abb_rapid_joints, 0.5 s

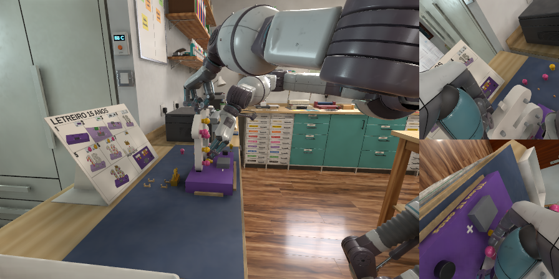R joints 128 42 -103 109 74 -46 -27, 772 -54 83, 53 -19 -83, 4 98 -20, 30, tips 21 23 153, 22 93 155, 9 54 93. L joints 130 31 -85 95 74 -70 43, 819 -24 249, 1 0 -100, -91 42 -1, 0, tips 30 -55 100, 26 -60 154, 8 -55 93. Torso joints 388. Base. Camera 683 716 354, 12 -96 -27, -99 -13 0
T_ROB_R: MoveAbsJ [128.1,42.1,-102.9,108.9,73.9,-45.8,-26.9], vmax, fine, tool0;
T_ROB_R: g_MoveTo 30.4;
T_ROB_R: Set_thumb [21.3,22.8,153.2];
T_ROB_R: Set_index [21.7,93.0,155.0];
T_ROB_R: Set_middle [8.6,54.2,92.8];
T_ROB_L: MoveAbsJ [129.7,30.6,-85.4,94.7,73.8,-70.0,42.7], vmax, fine, tool0;
T_ROB_L: g_MoveTo 0.0;
T_ROB_L: Set_thumb [29.7,-54.7,99.9];
T_ROB_L: Set_index [25.8,-59.7,153.6];
T_ROB_L: Set_middle [8.1,-54.7,93.2];
Set_torso [388.4];
Set_base [0.0,0.0,0.0];

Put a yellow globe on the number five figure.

T_ROB_R: MoveAbsJ [128.0,41.4,-102.7,108.7,73.4,-46.0,-26.2], vmax, fine, tool0;
T_ROB_R: g_MoveTo 30.7;
T_ROB_R: Set_thumb [21.3,22.4,153.3];
T_ROB_R: Set_index [21.6,93.5,155.0];
T_ROB_R: Set_middle [8.6,54.4,92.6];
T_ROB_L: Set_thumb [29.7,-54.9,100.0];
T_ROB_L: Set_index [26.2,-58.8,153.5];
T_ROB_L: Set_middle [8.1,-54.7,93.1];
Set_base [0.1,0.0,0.0];
